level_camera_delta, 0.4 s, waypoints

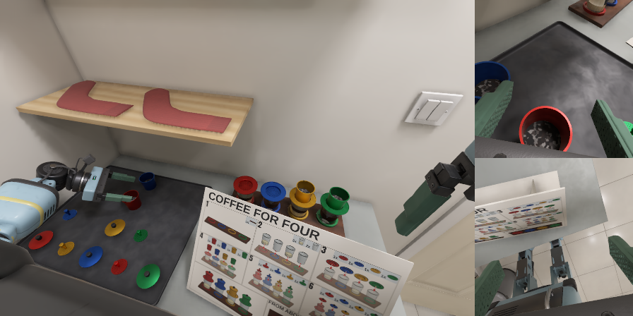R 255 206 102, 0 100 0, 92 0 -39, 110. L -381 522 454, 83 51 23, 27 1 -96, 83. Base. Head 15 40. Camera 620, 0 64 77, 100 0 0

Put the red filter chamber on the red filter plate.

R500500500 L493502497500502498500 E499500
